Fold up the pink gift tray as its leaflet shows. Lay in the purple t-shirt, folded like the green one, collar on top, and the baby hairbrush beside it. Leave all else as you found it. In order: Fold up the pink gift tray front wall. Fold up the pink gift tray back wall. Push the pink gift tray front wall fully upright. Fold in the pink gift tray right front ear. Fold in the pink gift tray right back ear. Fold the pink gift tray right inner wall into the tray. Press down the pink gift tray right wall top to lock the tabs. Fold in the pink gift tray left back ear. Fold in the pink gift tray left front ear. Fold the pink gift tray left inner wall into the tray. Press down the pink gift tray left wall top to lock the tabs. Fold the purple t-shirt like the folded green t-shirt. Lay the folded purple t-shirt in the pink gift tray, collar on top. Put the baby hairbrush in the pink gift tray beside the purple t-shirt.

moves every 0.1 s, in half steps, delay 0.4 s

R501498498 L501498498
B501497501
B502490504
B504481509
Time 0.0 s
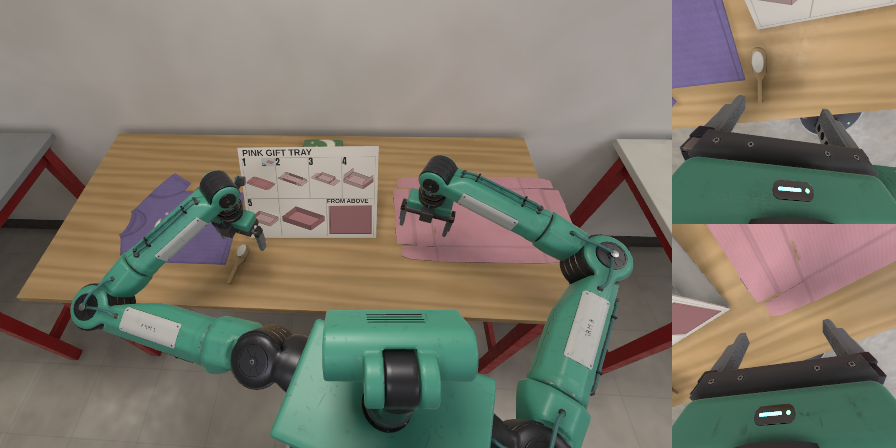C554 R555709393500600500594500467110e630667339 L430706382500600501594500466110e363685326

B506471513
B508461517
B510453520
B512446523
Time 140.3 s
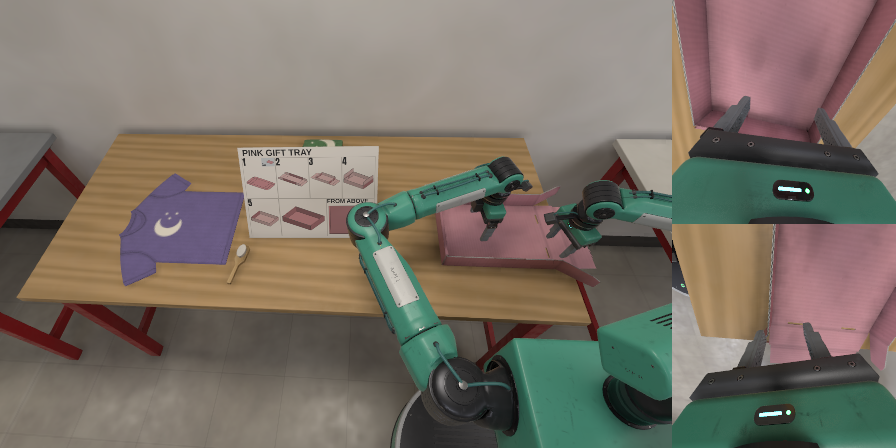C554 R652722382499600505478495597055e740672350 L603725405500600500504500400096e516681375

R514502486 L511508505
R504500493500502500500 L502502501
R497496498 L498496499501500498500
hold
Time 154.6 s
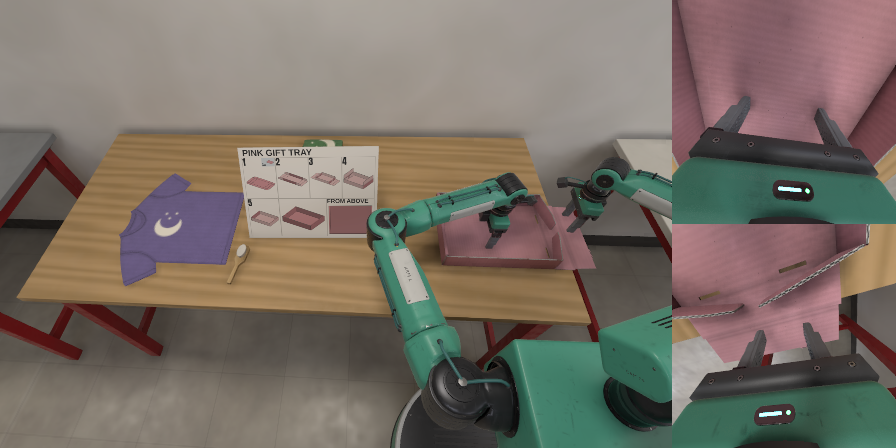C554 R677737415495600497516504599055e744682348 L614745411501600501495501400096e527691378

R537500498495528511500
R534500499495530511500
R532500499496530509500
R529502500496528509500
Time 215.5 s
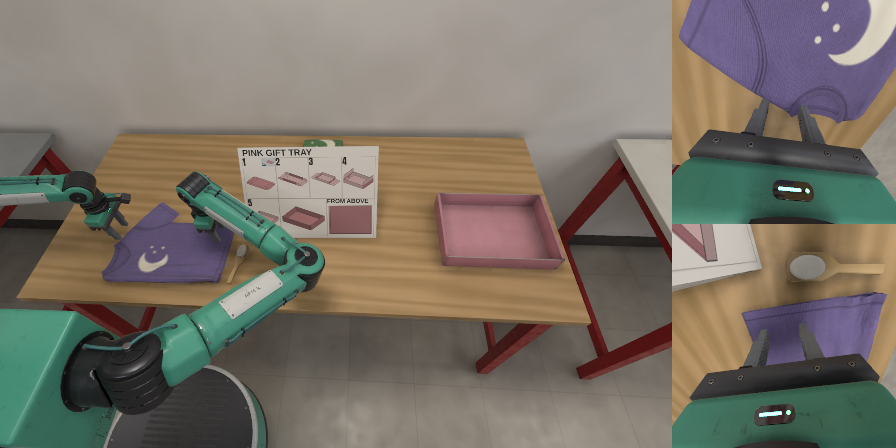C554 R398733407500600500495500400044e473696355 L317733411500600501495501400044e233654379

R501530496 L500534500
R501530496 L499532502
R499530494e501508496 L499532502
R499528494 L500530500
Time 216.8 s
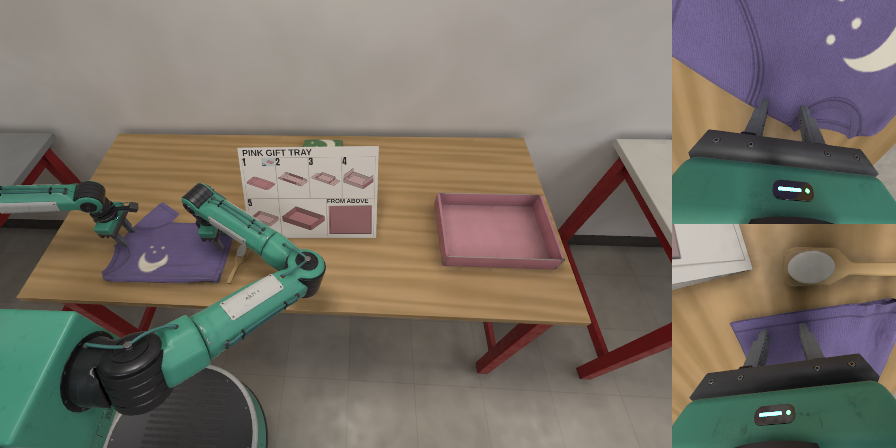C554 R398743406500600500495500400044e473699352 L317744412500600501495501400044e234660381

R499506497 L500506500
L498506499
hold
R500506500
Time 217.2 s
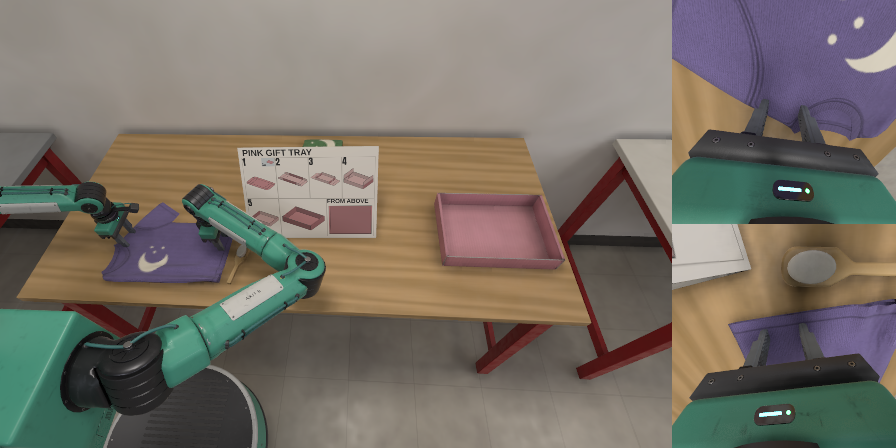C554 R398744406500600500495500400044e473700352 L317745412500600501495501400044e235660381

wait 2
R501504496500500500494 L499506497500500500494
R499504490 L498506492
R499504490500500500494 L498504489502500501494
R498504492
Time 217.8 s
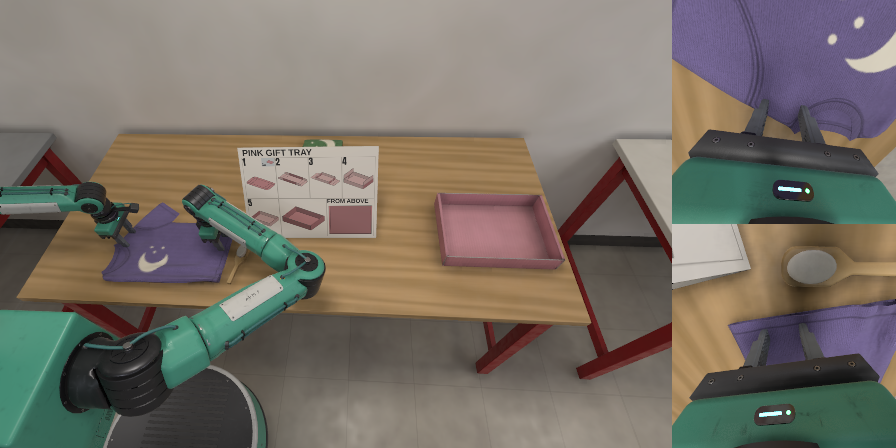C554 R398744406500600500495500400044e473700352 L317745412500600501495501400044e235661381

hold
hold
hold
R499504494498500499494 L499504494500500500494
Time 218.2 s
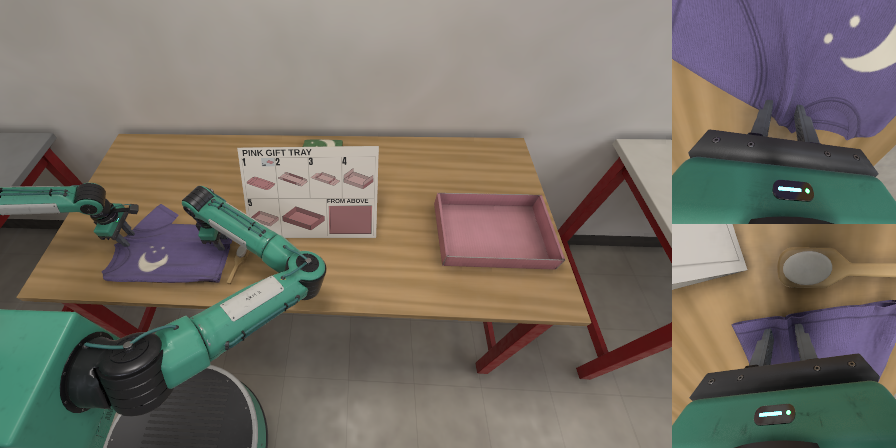C554 R398744405500600500495500400033e474700352 L317745411500600502495502400033e234661381

R499504490 L498504489
R499504490500500500494 L498504489500500500494
R499504490
hold
R499506497
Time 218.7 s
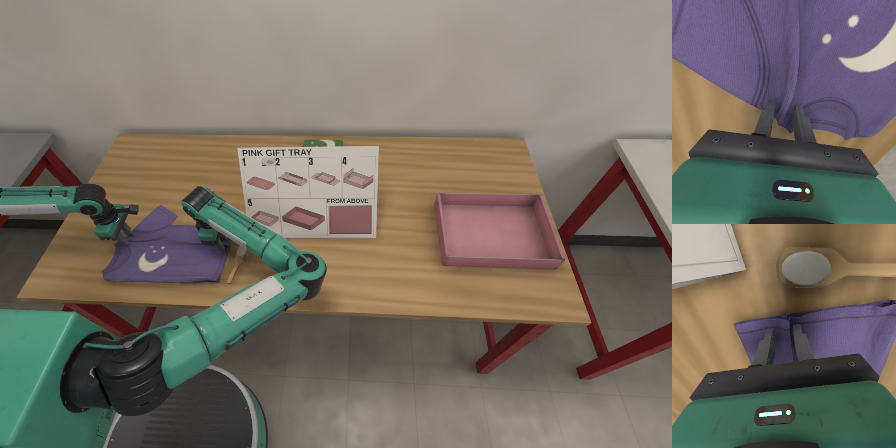C554 R398744405500600500495500400027e474700352 L317745411499600502495502400027e234661381

hold
hold
R501504496500500500494 L499506494500500500494
R499504490 L499506490
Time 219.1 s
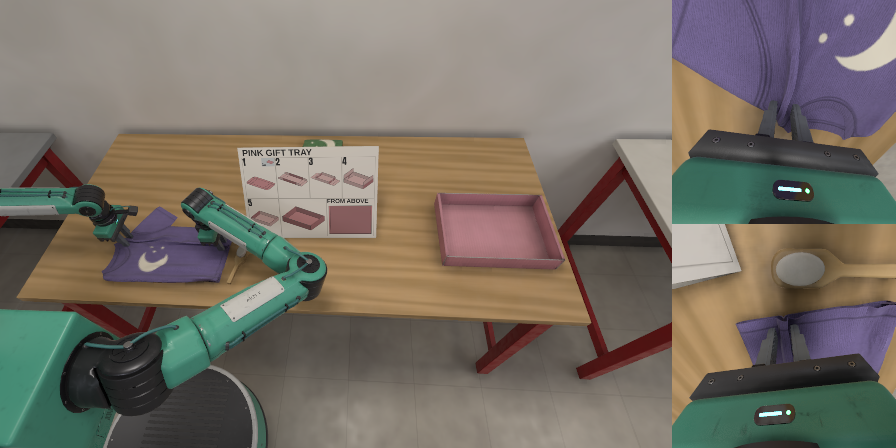C554 R398744404500600501495500400021e474700351 L317745410500600502495502400021e234661380

R499504487500500500495 L499504487
L499504490500500500495
hold
R499506497498500499500
hold
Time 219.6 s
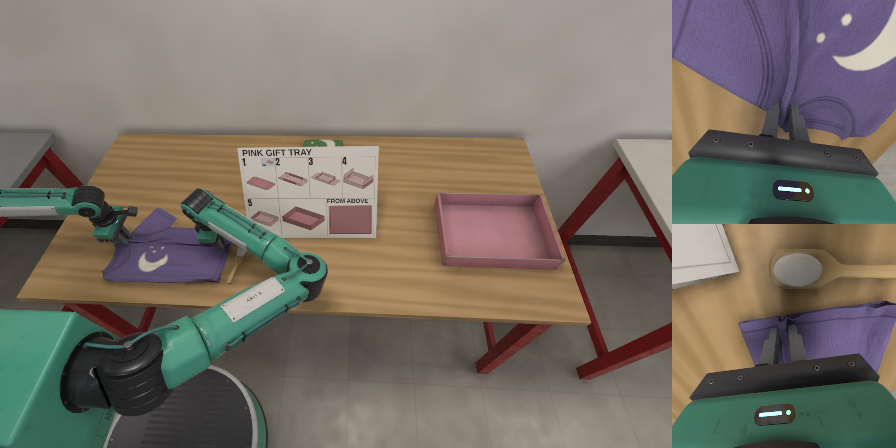C554 R398744403500600501495501400011e474700351 L317745409500600502495502400015e234661380

hold
R499504497500500500497 L497504498500498500497
R501506496 L498504496
R500506493 L497504493500500500497
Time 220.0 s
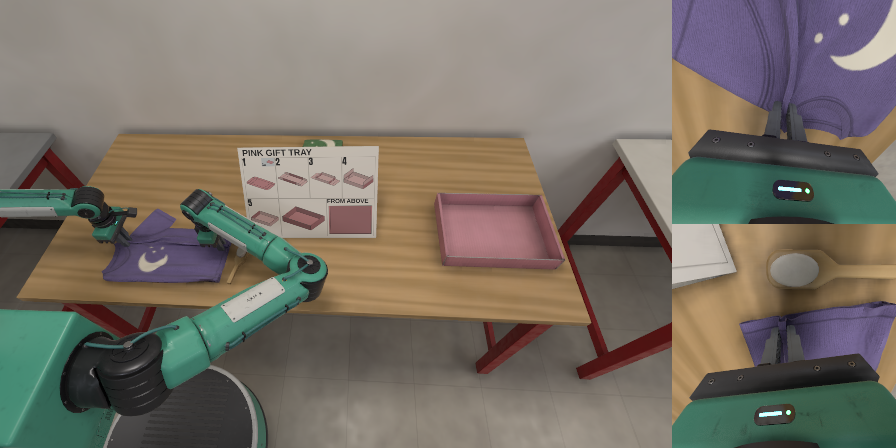C554 R398744402500600500495500400010e475700350 L317745408500600502495502400009e233661380

R500504493498500499497 L498506492
hold
R501506496 L498504496
hold
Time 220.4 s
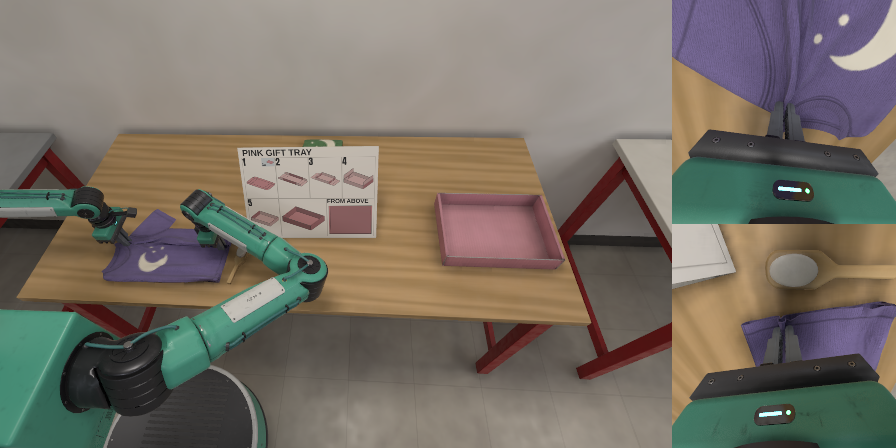C554 R398744402500600501495501400006e475700350 L317745408500600502496502400003e233661380

L499504497499500502504
R501504496500500500504
hold
hold
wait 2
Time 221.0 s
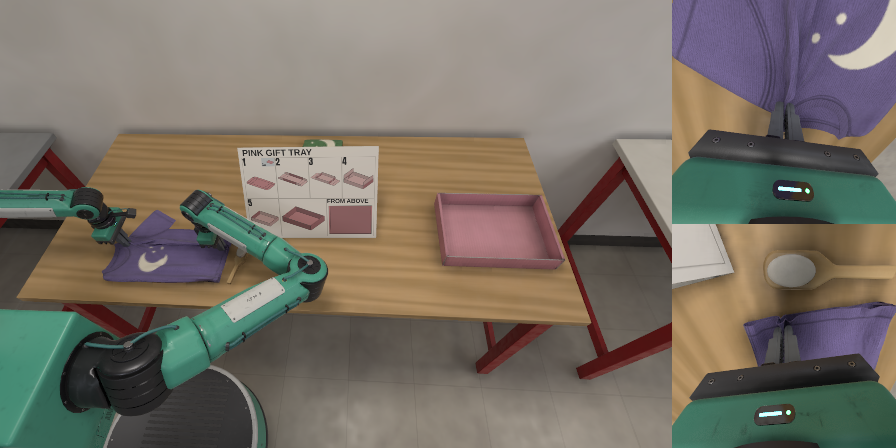C554 R397744402500600500495500400003e475700350 L317745407500600502495502400003e233661380

R502496494 L497494493
R502484489498498499500 L496484488498500499500
R502468482 L496468481
R500458474 L496458473
R500456467 L498456467
R498460463 L497460465
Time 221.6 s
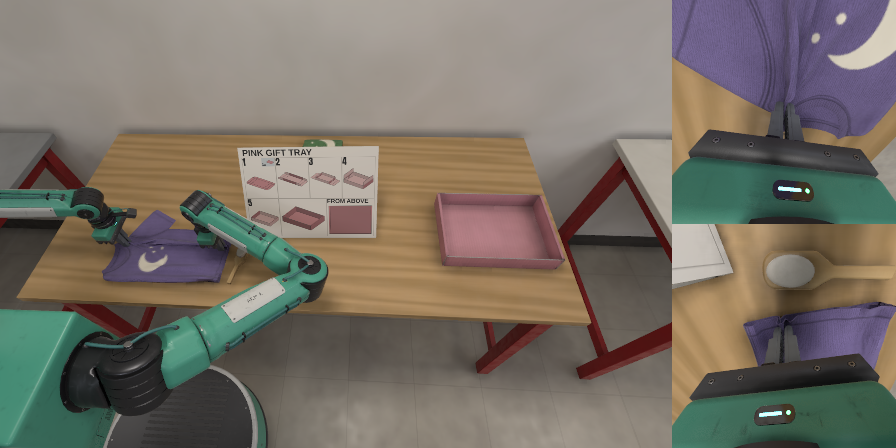C554 R398744401500600500495500400003e475700350 L317744407499600502495502400004e233660380

R496464462 L496464462
R496464462 L498464460e491478492
R498462463 L496462462e489476491
R498460463e512468500 L498462463e489478491
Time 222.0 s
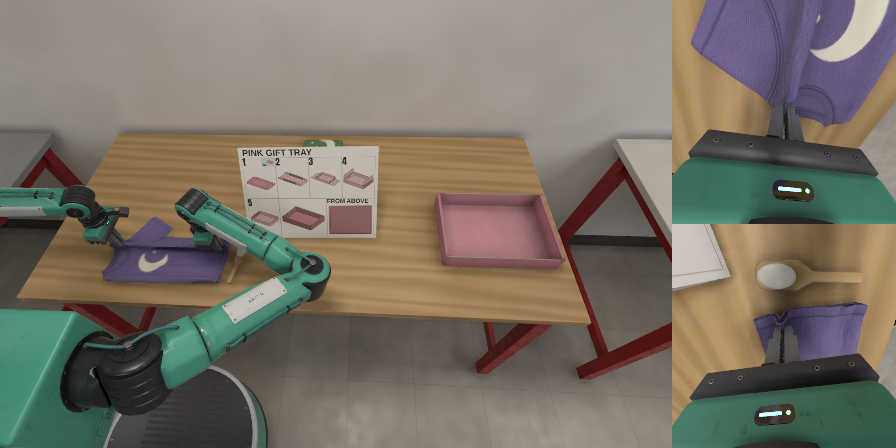C554 R398736396500600500496500400003e477698349 L316737402500600501495501400004e230657378

R497460465e512456503 L498460463
R497462465e511460502 L497460465
R498462463e510464499 L497462465
R498462463e510460499 L496464462
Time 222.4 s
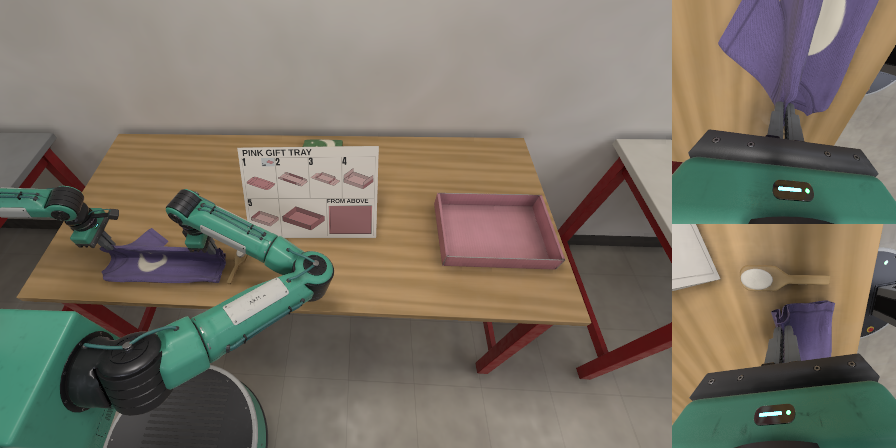C554 R398729389500600500496500400003e479695348 L316729394500600501495501400004e227652376

R498464460e511464498 L498464460
R496466459e508466498 L497466457
R497468457e509460497 L497468457
R498470460e511464495 L497470457
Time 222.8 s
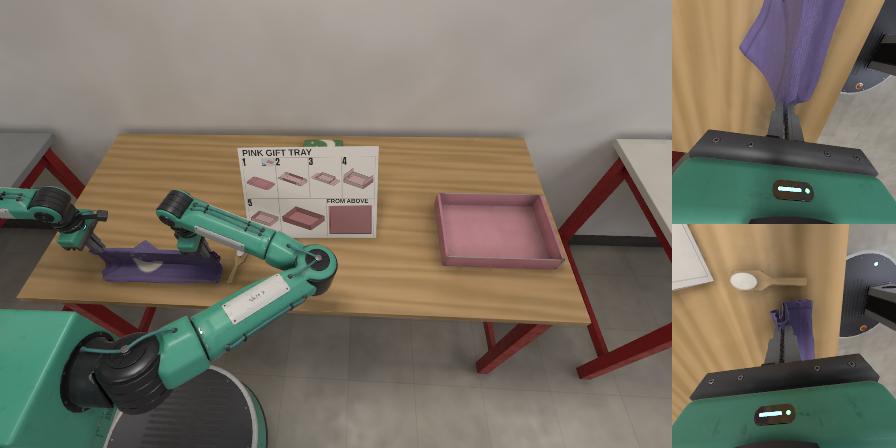C554 R397721381500600500496500400003e482686348 L315721387500600501495501400004e225648373

R499476466e509462494 L497476465
R498482474e508458496 L498484474
R498492484e508470496 L497492486
R499496494 L499496494
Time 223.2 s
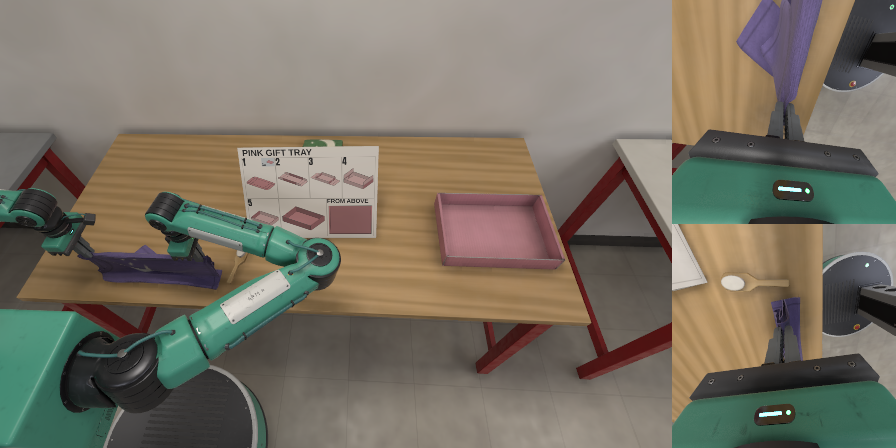C554 R397714373501600500496500400003e484678347 L315714378500600501495501400004e224643371

hold
hold
hold
hold
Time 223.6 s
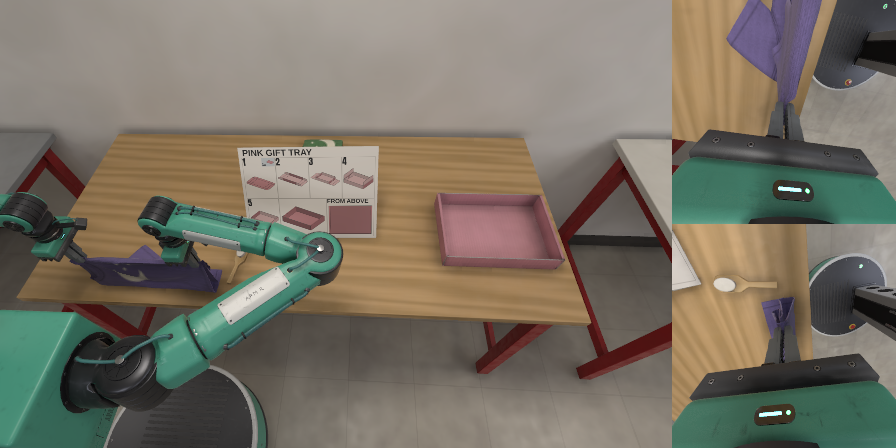C554 R397710367501600500496500400003e486670346 L315711373500600501495501400004e223641370

hold
hold
hold
hold
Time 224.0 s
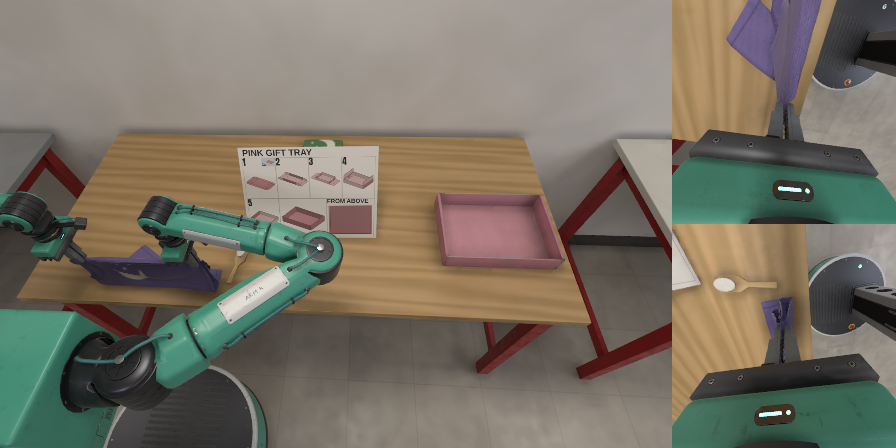C554 R397710367500600500496500400003e486670346 L315710373500600501495501400004e223641370

hold
hold
hold
hold
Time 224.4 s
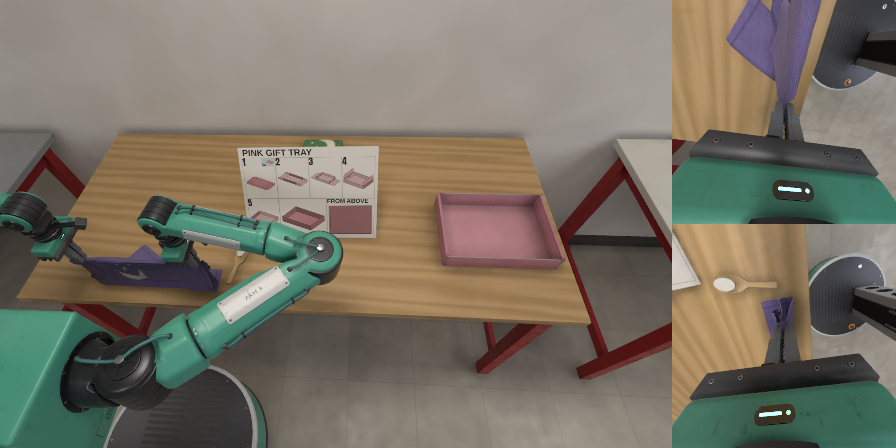C554 R397710367500600500496500400003e486670346 L315710373500600501495501400004e223641370

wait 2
R499500504497500501500 L499502504
R501504510 L501504510497498501500
R501508517496500499500 L501506517493500500500
R501510524494500501500 L502510523491500499500
R500512526493500500500 L501514524491500499500
R501514524493500500500 L501514524492500502500
R500516522490500501500 L499516523492500502500
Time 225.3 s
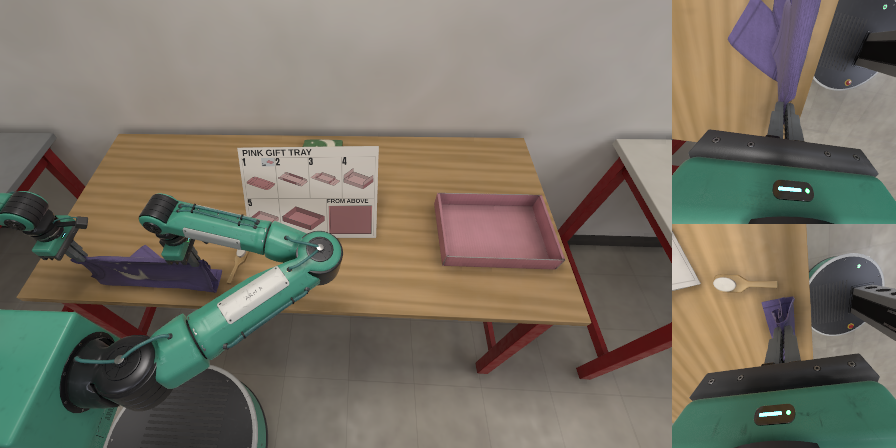C554 R397711369500600498496498400003e485670346 L315711374500600500496500400004e223642370

R501518520490500501500 L500518522493500500500
R501520520493500500500 L501520520493500500500
R502520518493500500500 L501520517490500501500
R501522517490500501500 L501522517490500501500
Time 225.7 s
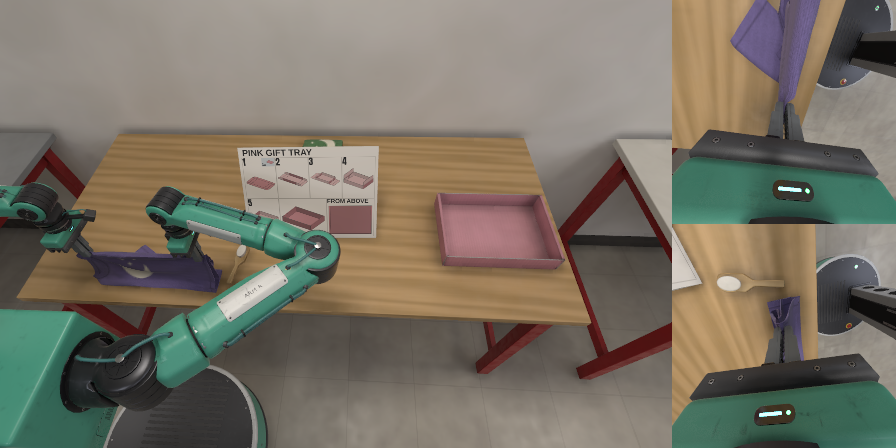C554 R397713374500600493496493400003e484672348 L315714380500600493496493400004e224645372

R499524516490500501500 L501522517490500501500
R500524514490500501500 L500524514490500501500
R501524513490500501500 L501524513491500499500e511516509
R501524513493500500500 L501526513493498500500e511516509
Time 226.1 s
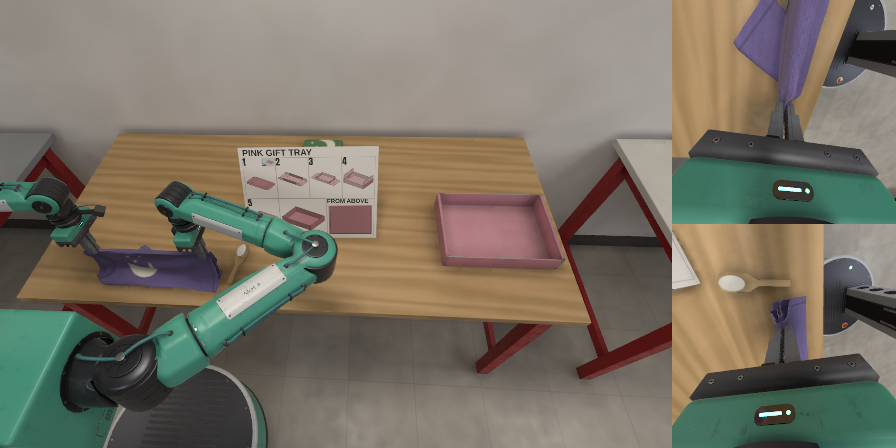C554 R397718379500599486496486401003e482675350 L315718384500599487495487401004e226649374

R501526513493500500500 L501526513490500501500e512514510
R500526512490500501500 L500526512490500501500e512522510
R500526512490500501500 L500526512490500501500e512524510
R500522514490500501500 L500522514490500501500e512520510
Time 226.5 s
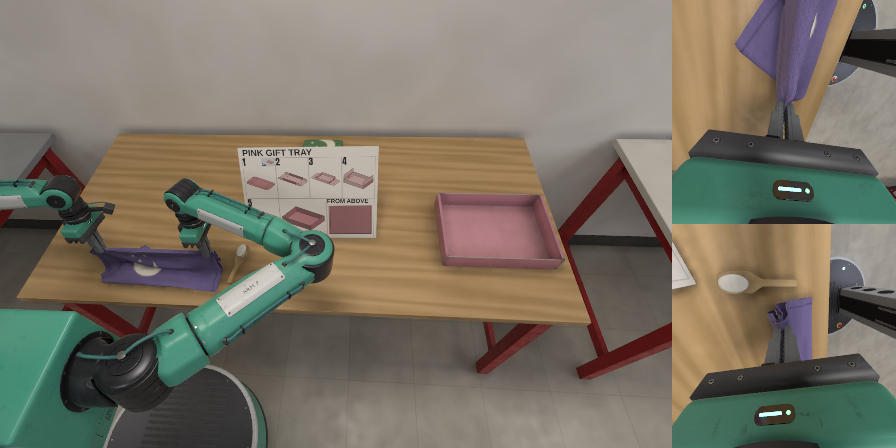C554 R397723383499598479496479402003e480678352 L316724388499598479495479402004e228652376

R501518517490500501500 L501518517490500501500e517514511
R502514523490500501500 L502514523490500501500
R502510526493500500500 L501510527493500500500
R501506527494500501500 L501506527494500501500
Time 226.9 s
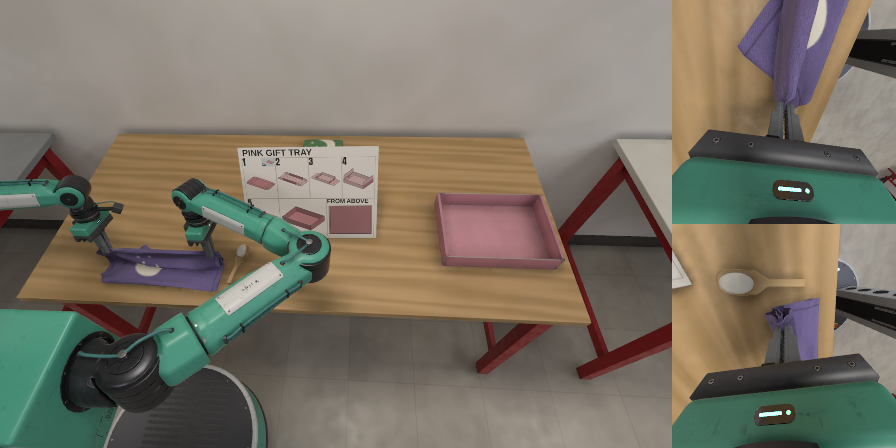C554 R397729386499596472496472404003e478681354 L316730391499596472496472404004e230656378

R501508524496500499500 L501510524494500501500
R502512526496500499500 L501512524496500499500
R501514527496500499500 L501512527496500499500
R500514526496500499500 L501514527
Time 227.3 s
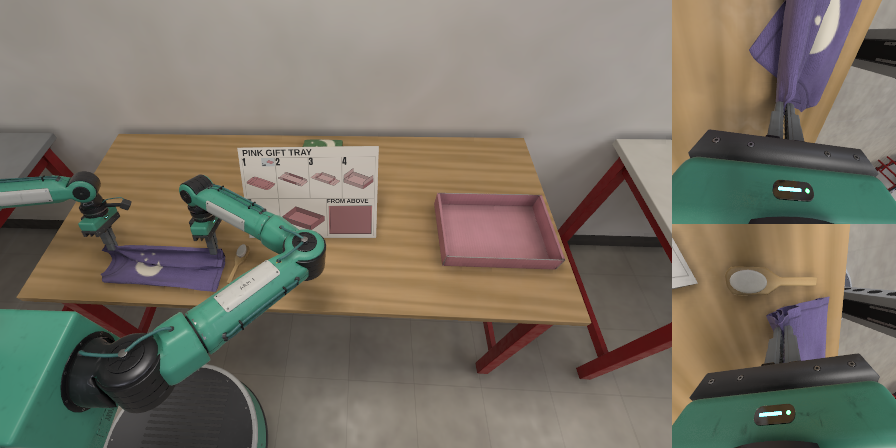C554 R398733391498594465496465406003e475683356 L316733396499594466496466406004e233659380

R501514524 L501516524497500501500
R502516523497500501500 L500516522497500501500
R502518523497500501500e485502512 L501516520497500501500
R501514517 L501514517
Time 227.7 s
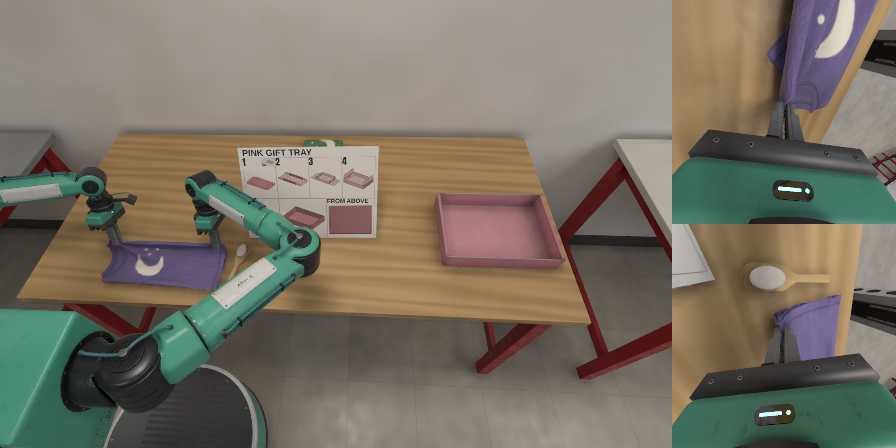C554 R398736397498592462496462408003e472684359 L316736402499592462496462408004e237662382

R500510512 L500512512
R499504504500500500500 L500504507500500500500
L500500500
hold
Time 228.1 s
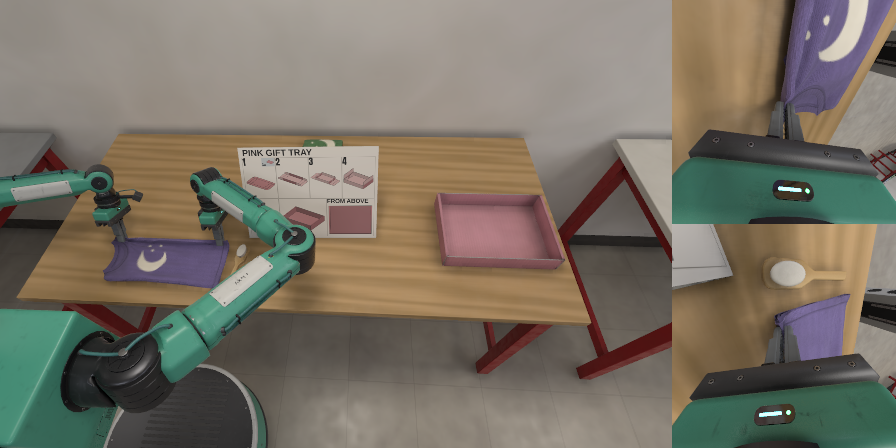C554 R398739402498591459496459409003e469685362 L316739407498592460496460409004e240665384

hold
hold
R501498498500500500517 L498498499498500499516
hold
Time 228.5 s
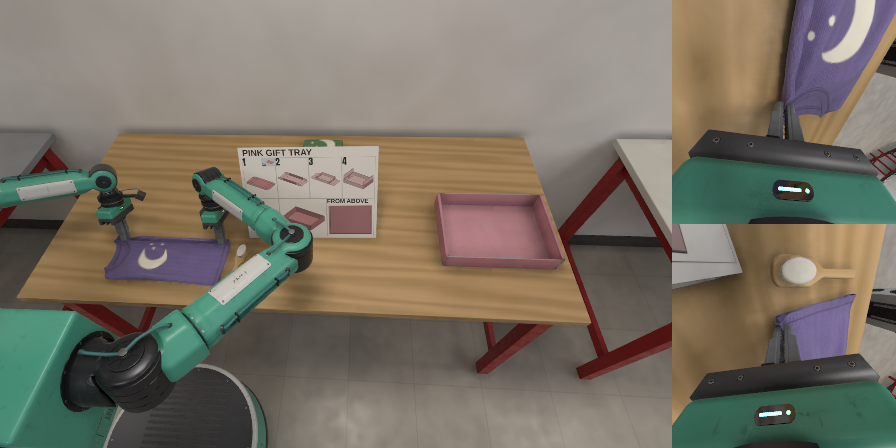C554 R398741404498591459496459409003e467685363 L317741409498591459496459409004e241666384

L501498498500500500500
L501498498
hold
hold
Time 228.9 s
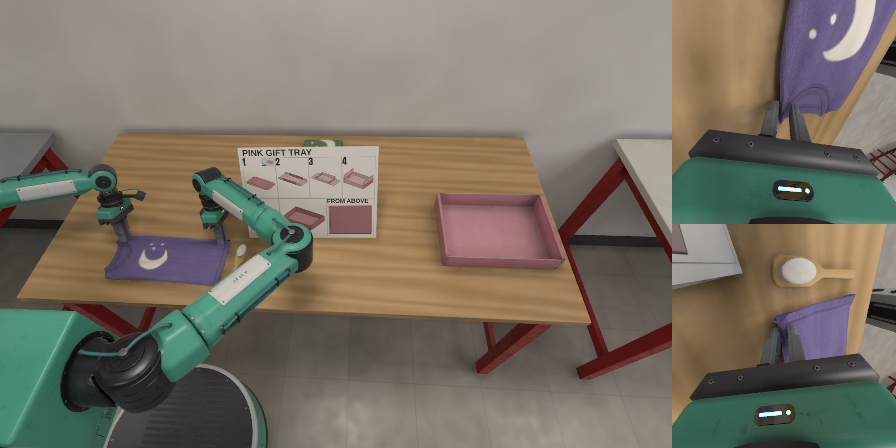C554 R398741404498591459496459409020e468685362 L316741409499591459496459409020e241666384

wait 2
R499488509 L499486509
R500476519e490498508 L501474517e513486506
R500466519502498501500e490472515 L502466518503502499500e510478507
R498464511504496501500e498454511 L501464513
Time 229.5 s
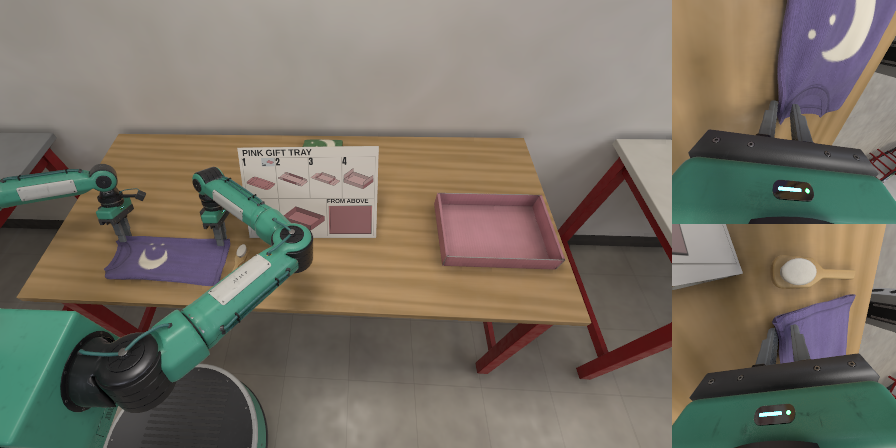C554 R398741404498591459496459409020e468685362 L317741409498591459496459409020e241666384

R497460505507496500500e500460507 L501462506504504498500
R494462501507496500500 L503464502505504496500
R497476498504498501500 L502478501
L500490500
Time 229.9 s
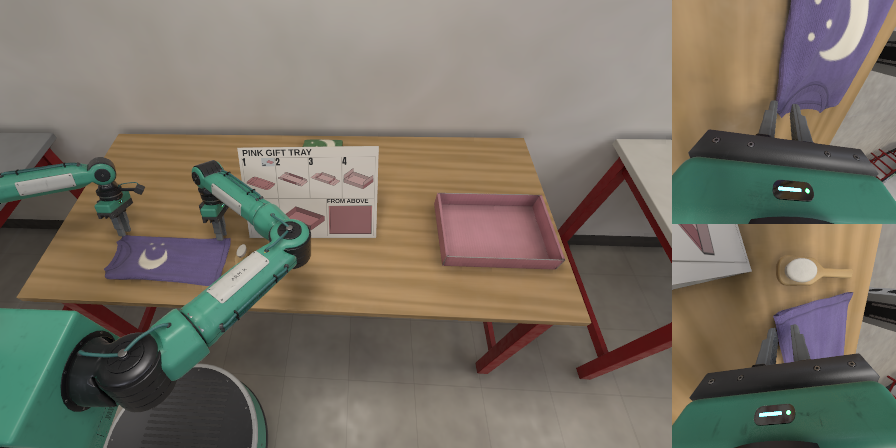C554 R398736408498591460497460409020e466683364 L317736413498592460495460409020e243663385

hold
hold
R495494489503492502528 L502496497503508499528
R491490477507484504500 L507490497505516496500
